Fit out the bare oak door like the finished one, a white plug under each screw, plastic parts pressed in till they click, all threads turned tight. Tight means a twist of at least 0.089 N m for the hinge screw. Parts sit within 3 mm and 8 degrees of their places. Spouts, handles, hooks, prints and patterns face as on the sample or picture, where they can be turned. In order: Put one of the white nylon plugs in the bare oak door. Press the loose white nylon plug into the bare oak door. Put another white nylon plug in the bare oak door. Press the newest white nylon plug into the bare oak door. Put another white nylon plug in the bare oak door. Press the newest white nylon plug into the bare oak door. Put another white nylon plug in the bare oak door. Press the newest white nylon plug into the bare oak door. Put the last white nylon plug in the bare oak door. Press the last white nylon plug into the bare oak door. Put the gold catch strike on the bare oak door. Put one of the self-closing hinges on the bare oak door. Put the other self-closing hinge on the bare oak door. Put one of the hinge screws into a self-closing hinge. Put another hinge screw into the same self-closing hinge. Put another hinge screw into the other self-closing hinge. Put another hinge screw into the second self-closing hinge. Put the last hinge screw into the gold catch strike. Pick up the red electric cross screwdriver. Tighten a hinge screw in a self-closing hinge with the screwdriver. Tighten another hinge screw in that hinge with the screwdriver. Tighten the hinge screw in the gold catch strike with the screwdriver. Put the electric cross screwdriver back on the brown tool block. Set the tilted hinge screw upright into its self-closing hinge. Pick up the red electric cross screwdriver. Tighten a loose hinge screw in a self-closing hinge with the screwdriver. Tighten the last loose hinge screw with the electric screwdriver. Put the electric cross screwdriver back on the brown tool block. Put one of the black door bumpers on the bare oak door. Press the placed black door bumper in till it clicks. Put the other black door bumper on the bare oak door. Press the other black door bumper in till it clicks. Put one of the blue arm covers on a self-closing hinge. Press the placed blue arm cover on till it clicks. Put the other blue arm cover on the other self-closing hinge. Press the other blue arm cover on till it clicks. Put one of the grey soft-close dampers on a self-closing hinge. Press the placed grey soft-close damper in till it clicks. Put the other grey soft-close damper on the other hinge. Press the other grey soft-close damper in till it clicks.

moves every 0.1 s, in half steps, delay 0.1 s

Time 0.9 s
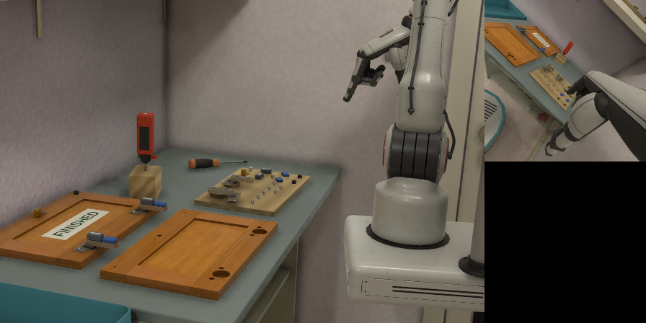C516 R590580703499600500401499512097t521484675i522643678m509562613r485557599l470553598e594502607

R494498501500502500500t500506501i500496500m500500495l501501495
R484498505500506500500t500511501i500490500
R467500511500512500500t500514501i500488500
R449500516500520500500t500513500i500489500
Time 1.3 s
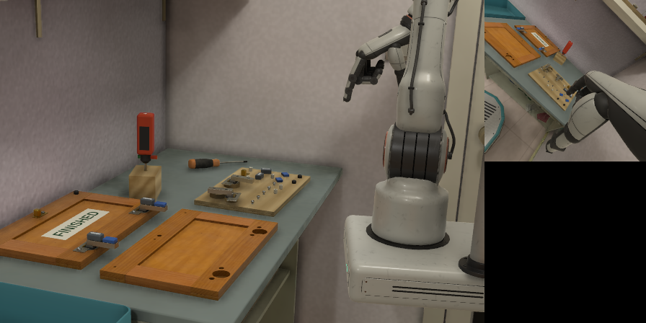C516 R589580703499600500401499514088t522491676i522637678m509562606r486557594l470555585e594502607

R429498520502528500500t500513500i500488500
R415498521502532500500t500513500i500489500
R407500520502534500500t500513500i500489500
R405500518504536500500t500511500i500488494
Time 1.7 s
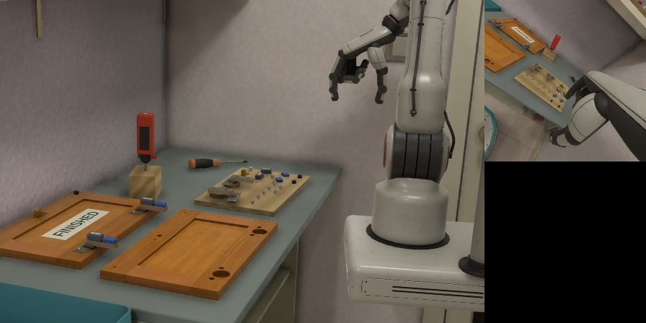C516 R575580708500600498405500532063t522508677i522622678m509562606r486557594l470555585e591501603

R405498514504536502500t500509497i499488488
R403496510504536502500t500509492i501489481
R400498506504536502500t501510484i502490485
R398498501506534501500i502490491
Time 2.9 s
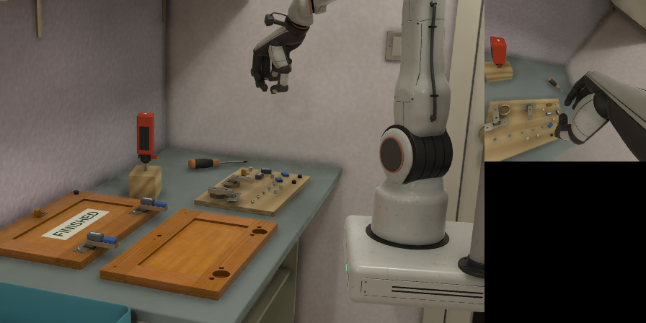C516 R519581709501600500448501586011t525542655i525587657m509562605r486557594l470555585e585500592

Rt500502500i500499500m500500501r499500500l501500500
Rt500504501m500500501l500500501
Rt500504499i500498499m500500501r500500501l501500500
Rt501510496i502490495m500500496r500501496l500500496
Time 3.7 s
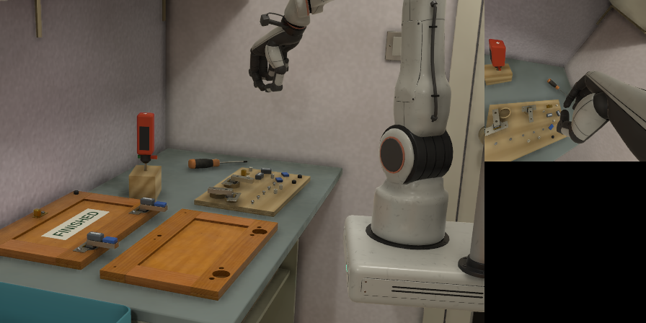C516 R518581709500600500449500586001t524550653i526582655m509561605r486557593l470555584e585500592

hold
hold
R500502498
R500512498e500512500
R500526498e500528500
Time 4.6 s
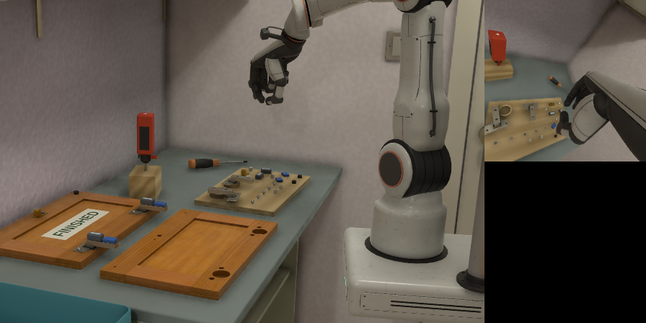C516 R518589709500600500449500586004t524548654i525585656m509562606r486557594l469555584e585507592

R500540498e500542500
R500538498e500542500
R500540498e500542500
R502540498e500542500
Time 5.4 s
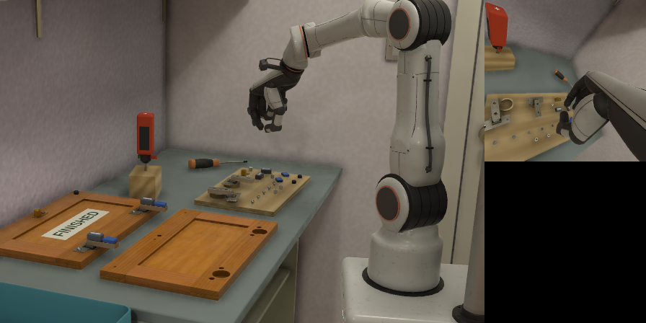C516 R518609709500600500449500586004t524548654i525585656m509562606r486557594l469555584e585525592

R500538498e500542500
R500532500e500542500
R500524498e500536498
Re500520498
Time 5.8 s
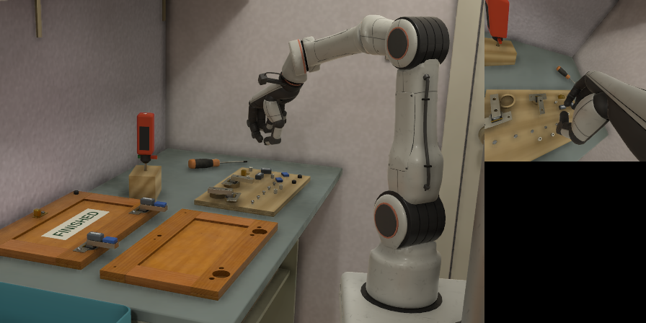C516 R518617709500600500449500586004t524548654i525585656m509562606r486557594l469555584e585534592

R500500500
hold
hold
hold
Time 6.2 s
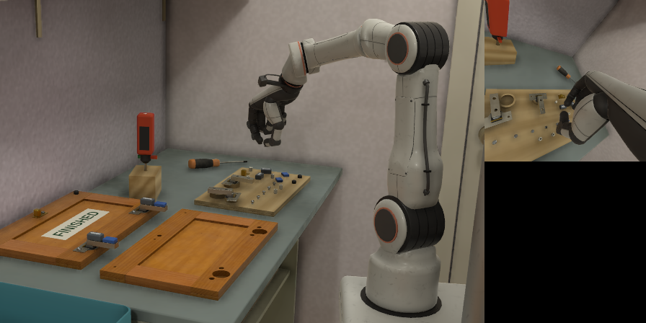C516 R518618709500600500449500586004t524548654i525585656m509562606r486557594l469555584e585537592

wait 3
R506504497498506500500
R510510497496516500500
R518522496494528503500
R524532494492540503500
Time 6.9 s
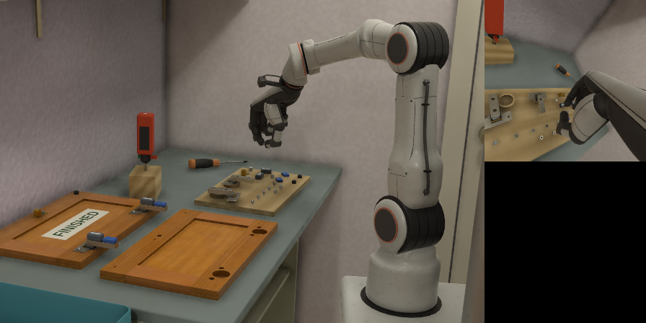C516 R519619708500600499454501589004t524548654i525585656m509562606r486557594l469555584e585537592

R531540491490550501500
R534542493488556501500
R538548493486558499500
R538548493486558497500
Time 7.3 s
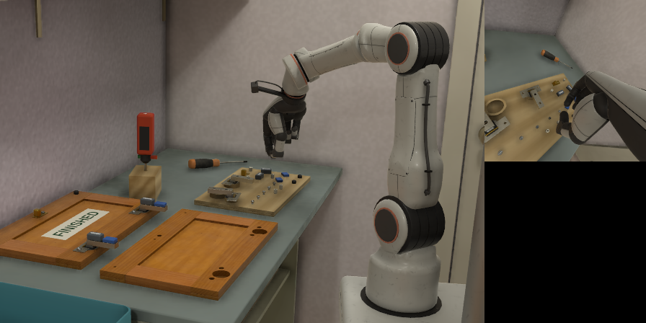C516 R524626707496600493482506598004t524548654i525585656m509562606r486557594l469555584e585537592

R534544493486556495500
R532542493485550493500
R524534496490538495500
R518530496494526497500
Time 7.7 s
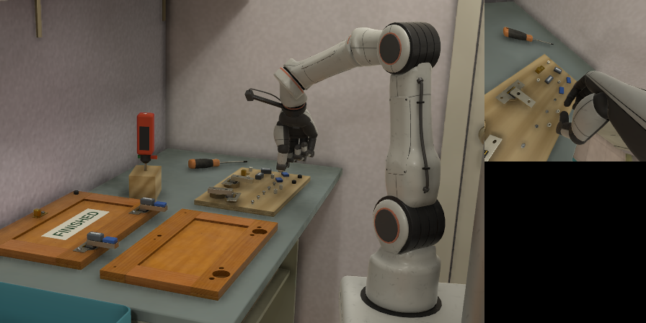C516 R532636705492598484528518594004t524548654i525585656m509562606r486557594l469555584e582537598

R510526497496512496500
R504524498498504496500
R500514498
R500504498
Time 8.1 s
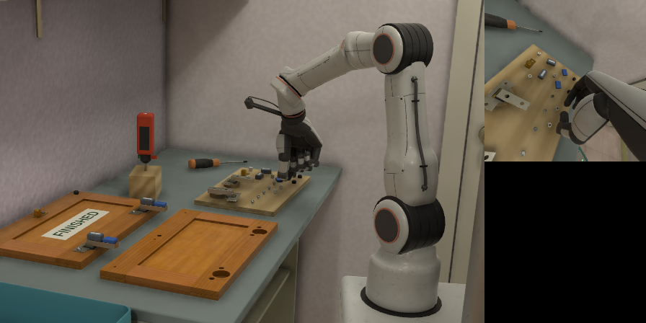C516 R534642705491598481540521589004t524548654i525585656m509562606r486557594l469555584e580538601

hold
hold
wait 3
R492504503
R487510507500500502500
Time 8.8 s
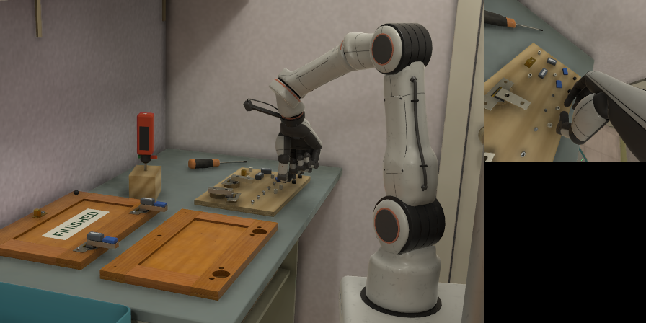C516 R534643705492598481540520589004t524548654i525585656m509562606r486557594l469555584e579538601

R485516507
R490516505
R494510501
hold
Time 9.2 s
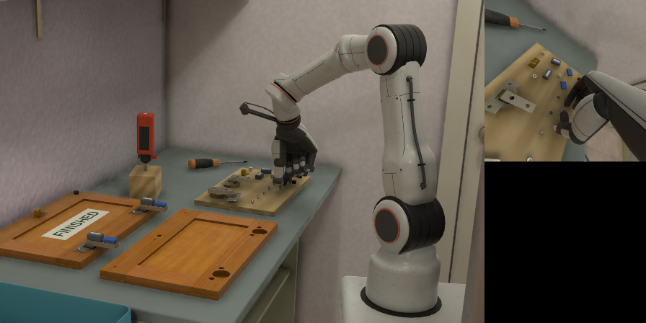C516 R531646706491598481540521589004t524548654i525585656m509562606r486557594l469555584e577539604

hold
hold
Rt500504500i500498500
Rt500506500i500496500
hold
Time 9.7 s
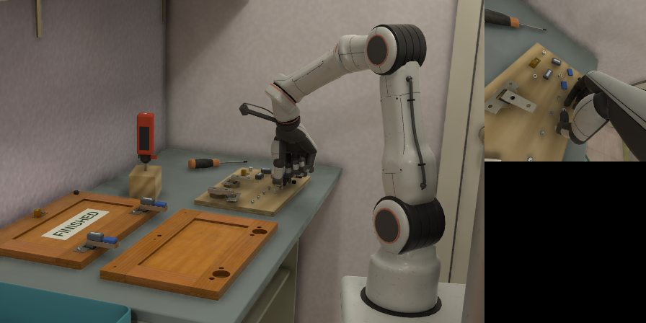C516 R531646706491598481540521589004t524548654i525585656m509562606r486557594l469555584e577539604

Rt500504500i501496500
Ri501496500
Rt500503500i500496500
Rt500499500i499500500
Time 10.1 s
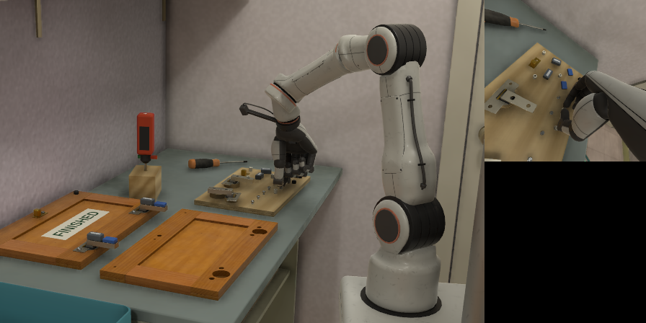C516 R531646706491598481540521589000t524554655i526580656m509561606r486557594l469555584e577539604

Rt500501499i500499499m500500497r500500498l501500499
Rm500500496r500500496l501501497
Ri500498499m500499495r500500496l501501496
Rm500500496r500500496l500500496
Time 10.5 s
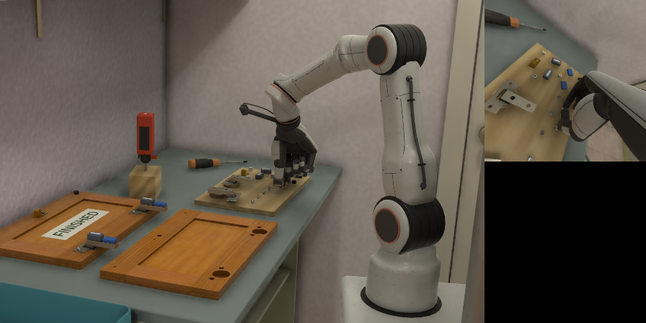C516 R531646706491598481540521589000t524554654i526580656m509562603r486557592l470556583e577539604

Rm500500496r500501496l500500497
Rm500501497
hold
hold
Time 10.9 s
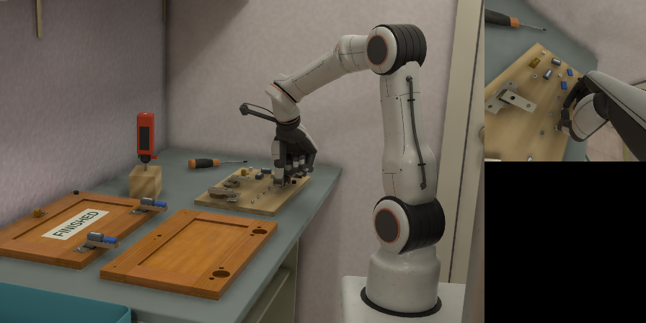C516 R531646706491598481540521589000t524554654i526579656m509562598r486558587l470556579e577539604

R500496500
R500492500
R500488500
R500484498
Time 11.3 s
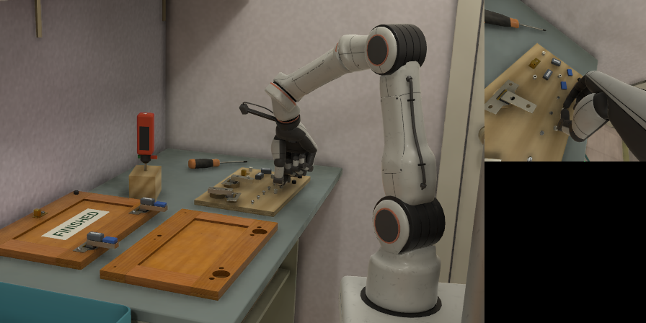C516 R531645706491598481540521589000t524554654i526579656m509562598r486558587l470556579e577539604

R500480498
R499474494500502498500
R499472486502504498500
R493480468502508496500
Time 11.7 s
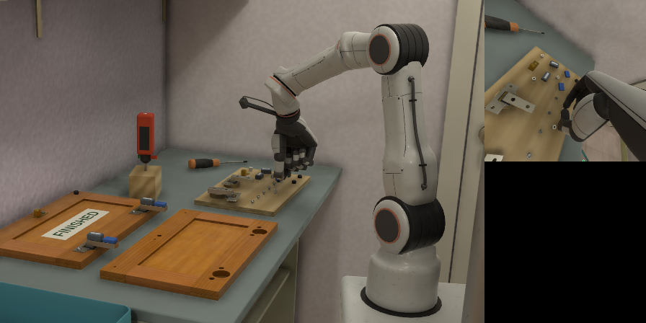C516 R531642706492598481541520589000t524554654i526579656m509562598r486558587l470556579e578539603

R490492451503510494500
R482498431505514492500
R479498415505520492500
R475500400505524490500
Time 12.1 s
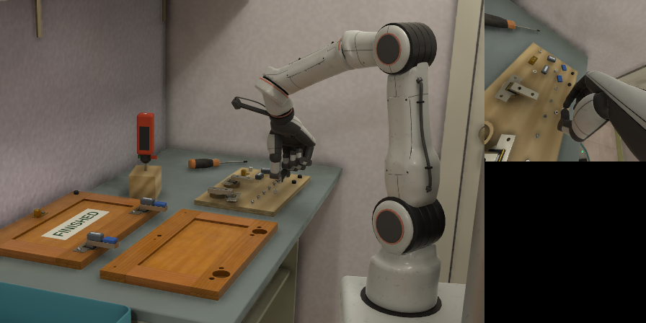C516 R529639694495599486550515585000t524554654i526579656m509562598r486558587l470556579e580538597

R475500392507524487500
R474500388507526487500
R474500386507526487500
R474502386507526489500
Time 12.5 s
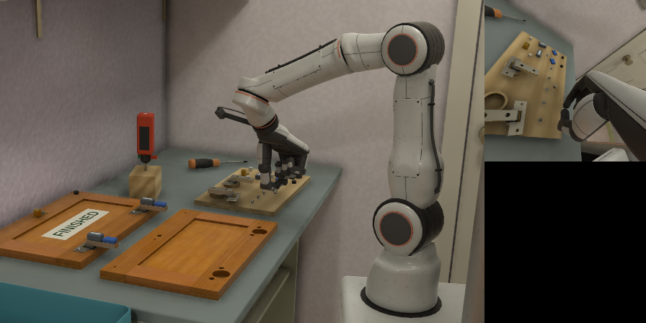C516 R525639675500600493564505576000t524554654i526579656m509562598r486558587l470556579e583537591

R472502388505526490500
R472504388505526490500
R473502390507526491500
R477502392507526491500
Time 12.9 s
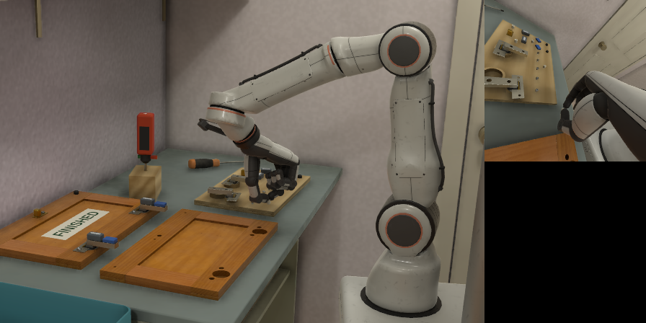C516 R519639648508600502580493560000t524554654i526579656m509562598r486558587l470556579e580537590

R478502402505524494500
R481504419503520494500
R486504435502516496500
R490508457500510498500
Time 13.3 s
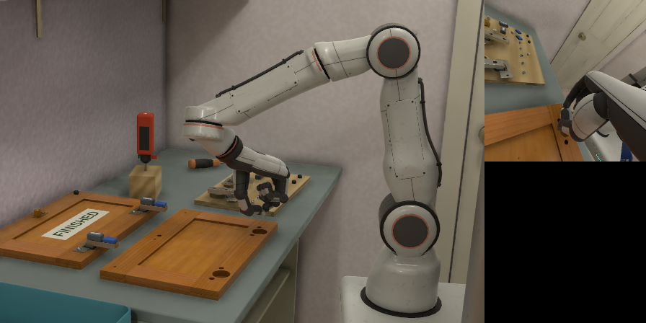C516 R515639629514599508588484546000t524554654i526579656m509562598r486558587l470556579e572538589

R494514472500506498500
R497520488498504498500
R500518496
R502510500
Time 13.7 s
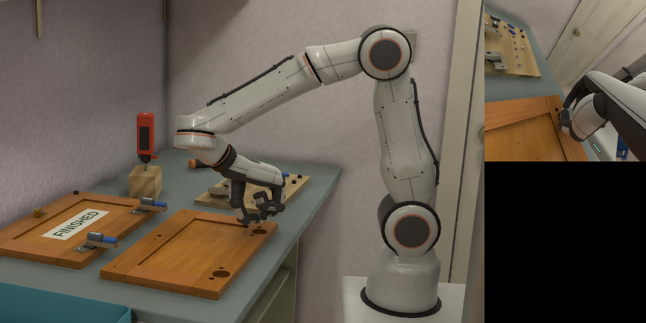C516 R514642624515598508589483542000t524554654i526579656m509562598r486558587l470556579e568539589

hold
hold
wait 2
R500500502
hold
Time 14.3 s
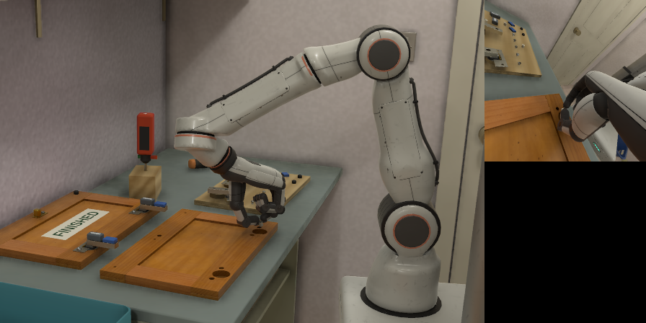C516 R514643624515599507589483542000t524554654i526579656m509562598r486558587l470556579e567539589

hold
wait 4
R501502506
R501504512
R499506514500500502500
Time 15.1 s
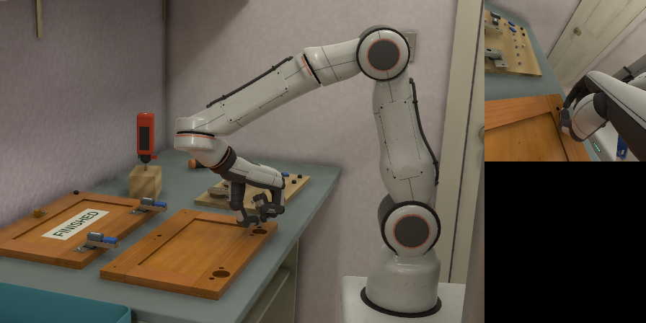C516 R514643624515599507589483542000t524554654i526579656m509562598r486558587l470556579e567539589

R499506514
R501506510
Rt501502499i500499500m500500499r500501499l501501499
R500502500
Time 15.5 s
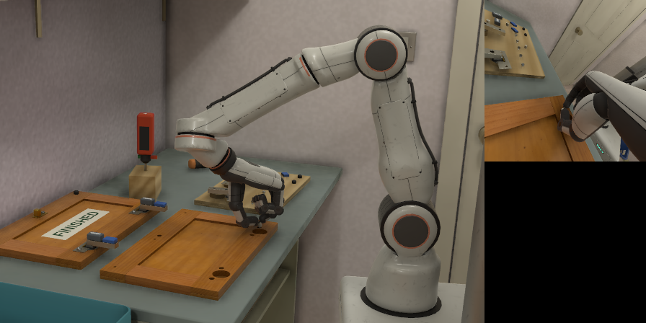C516 R513645627514599507589484542000t524554654i526579656m509562598r486558587l470556579e566539590

R500502498
hold
hold
R502500502
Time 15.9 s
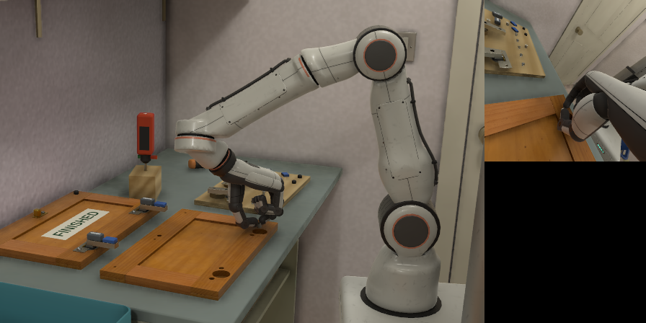C516 R513645627514599507589484542000t525554654i526579656m509562597r486559586l470557578e566539590

hold
hold
hold
hold
R500500500
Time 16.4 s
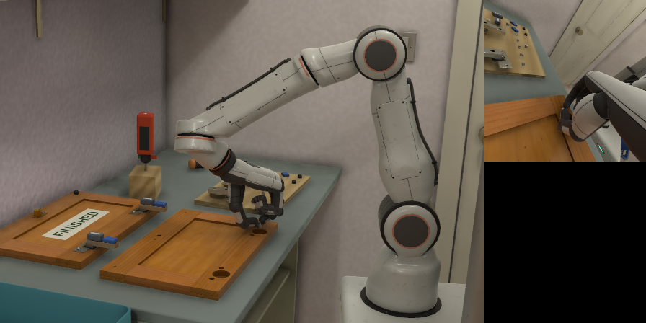C516 R513645627514599507589484542000t525554654i526579656m509562597r486559586l470557578e566539590

hold
R500502500498500502500
R502502500497500508500
R504500502493500515500
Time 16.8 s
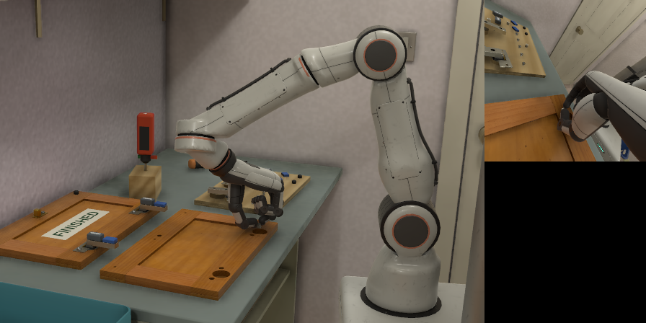C516 R513646627513599507590485542000t525554654i526579657m509562597r486559586l470557578e566539590

R504498502490500521500
R504498504488500523500
R506496503488500527500
R508498503488500529500
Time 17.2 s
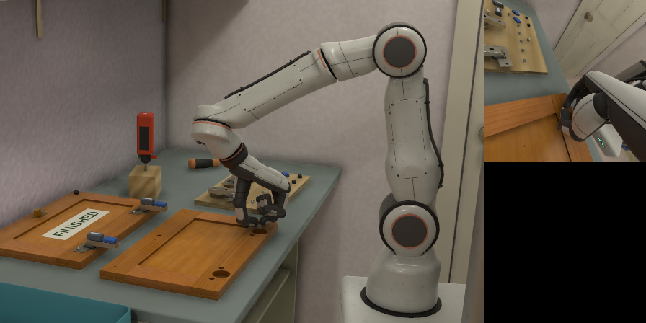C516 R513646627498600499591502542000t525554654i526579657m509562597r486559586l470557578e576537589

R510498503486500529500
R508498505488500525500
R506498503493500517500i500498499
hold
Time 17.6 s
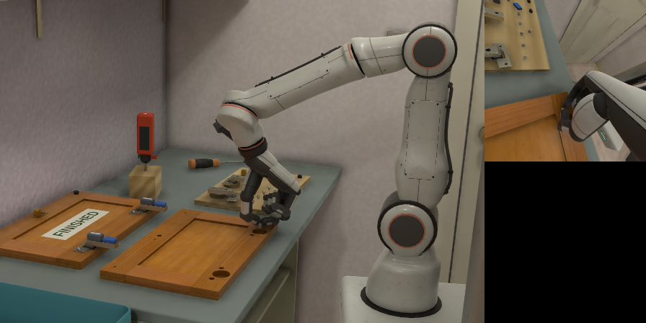C516 R513646627478597490588524541000t525554654i526579656m509562597r486559586l470557578e590537586

hold
hold
Rt500501500i500499500
Rt501500500i500499500
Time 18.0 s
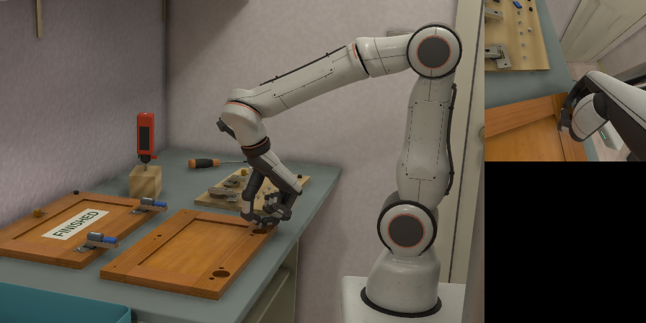C516 R513646627477597490588525541000t525554654i526579656m509562597r486559586l470557578e592537585

Rt500499500i500501500
Rt500498500i500502500
Rt500497500i500503500
Rt499496500i499504500m500500503r500499502l500499502
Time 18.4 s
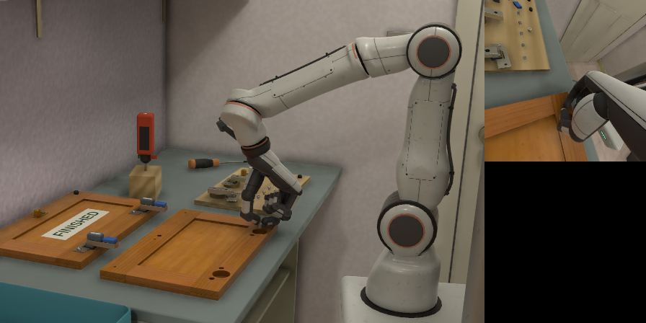C516 R513646627477597490588525541000t525553654i526580656m509562597r486559586l470557578e592537585

Ri499504500r500500503
Rt500498500m500501505r500500503l500499502
Rm500500503r499500503l500500502
Rm499500503r499500503l500500502
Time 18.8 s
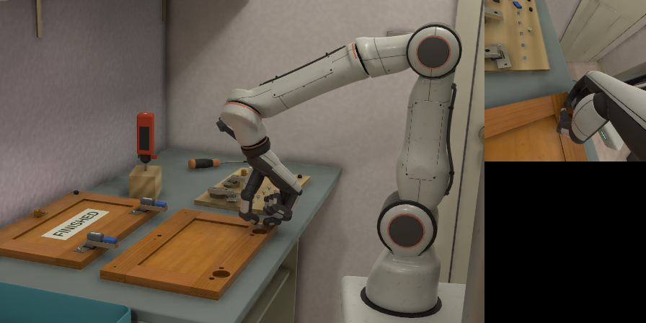C516 R513646627477597490588525541003t524549654i525584656m509562601r486558589l470556580e592537585

Rm499500503l500500502
Rr500499502l501500502
R500498500500500498500m500500502
R498498500503500492500l501499501
R496498498507500485500r500500501l500499501
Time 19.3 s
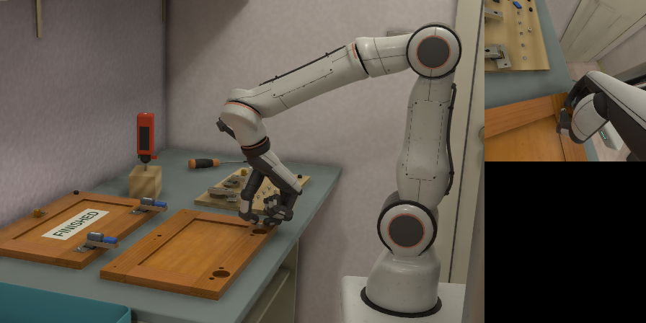C516 R514646627477597490588525541004t525549655i525585657m509562604r486557592l470556583e592537585

R494500495510500477500r500500501
R495500492510500479500m500500501l500500501
R498502496505500490500
hold
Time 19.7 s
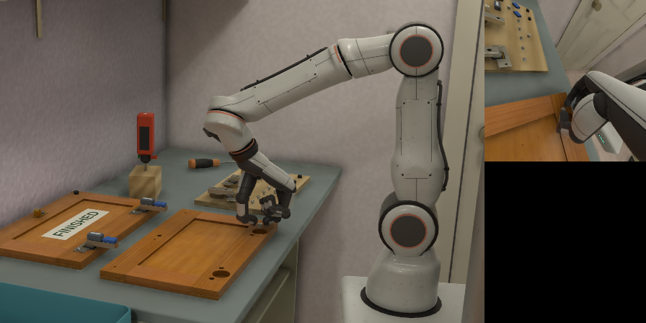C516 R513645626491600497590510542004t525549655i525585657m509561604r486557593l469555584e583537588

hold
R500498500500500500500
hold
hold
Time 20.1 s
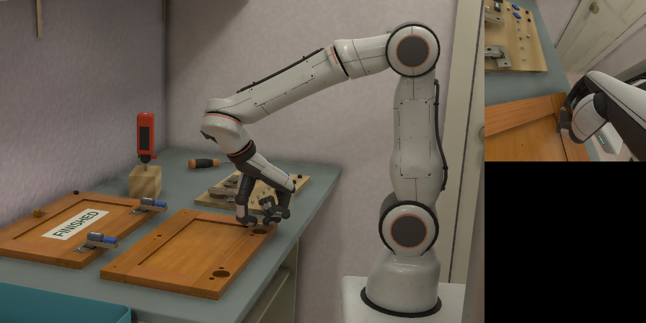C516 R513646626492600497590508542003t525549655i525585657m509561605r486557594l469555584e582537588

R500494502
R502488502500500498500
R506488503501500494500
R510496505505500490500
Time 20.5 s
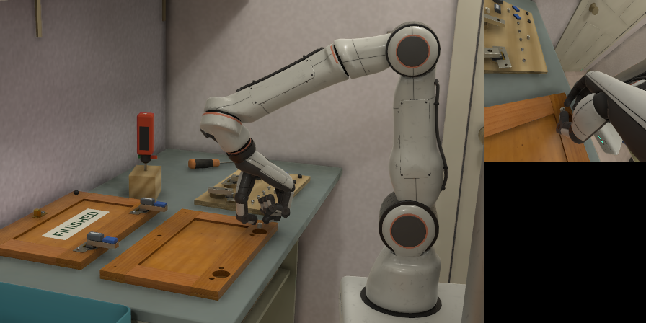C516 R513645626492600497590508542003t525549655i525585657m509561605r486557594l469555584e582537588

R513500507509500483500
R515500509510500479500
R513502509509500483500
R510502505505500490500
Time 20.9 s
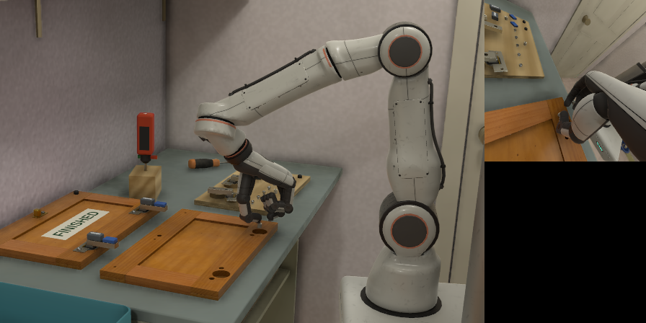C516 R517644628504600503590495542003t525549655i525585657m509561605r486557594l469555584e577537589

R506504503
R502506502
R500506500
R500506500
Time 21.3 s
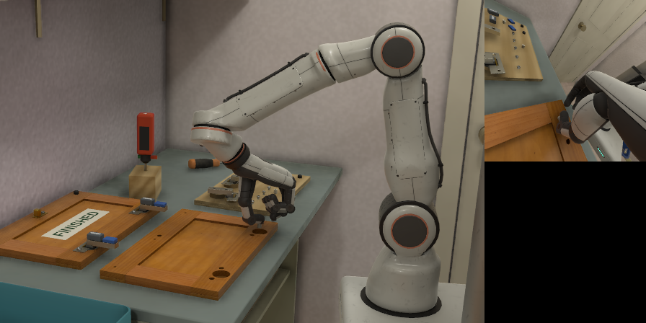C516 R518644629509600505590490542003t525549654i525585657m509561605r486557594l469555584e575538589

R502506500
R502508500t499499501
R500510502
R500512502500500498500t499498502
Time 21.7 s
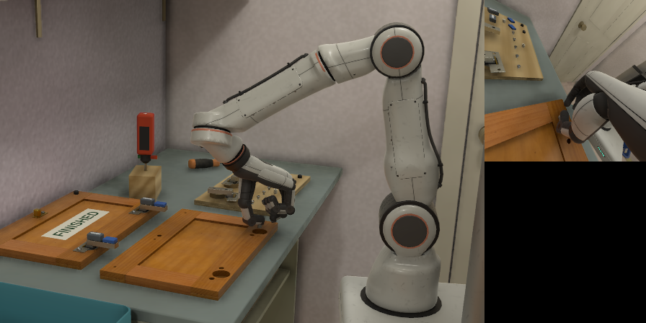C516 R518645629508600505590490542002t525550653i525585657m509561605r486557594l469555584e574538589

hold
hold
R504512500t500497503
R504518500
